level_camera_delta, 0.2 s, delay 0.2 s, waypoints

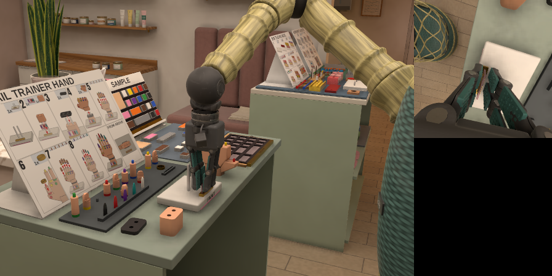R 2 425 995, 1 100 0, -92 1 40, 14. Camera 481, 1 30 95, 100 -2 0

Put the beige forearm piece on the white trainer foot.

R500460500500500501500
